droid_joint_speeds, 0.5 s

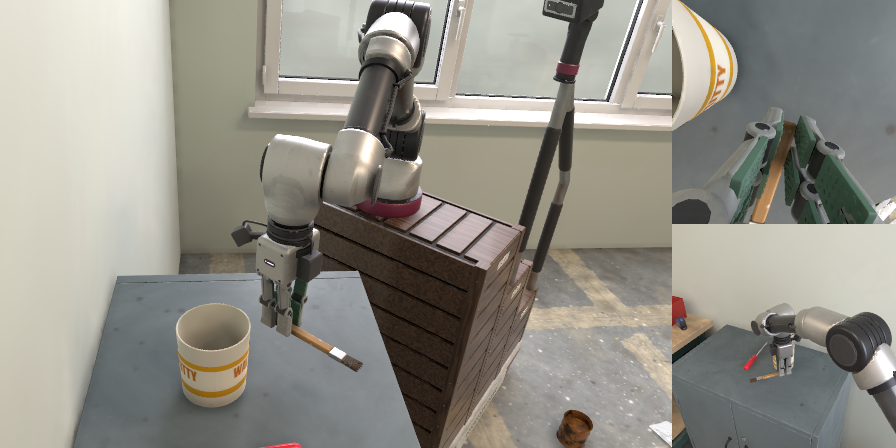R joints -22 42 73 -2 66 -68, 911 105 977, 1 -3 -100, -100 -3 -1, 13. Camera 1455 523 1536, -74 -46 -50, -57 81 10

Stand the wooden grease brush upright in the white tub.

[-0.03, -0.10, -0.13, -0.52, 0.30, 0.00, 1.00]
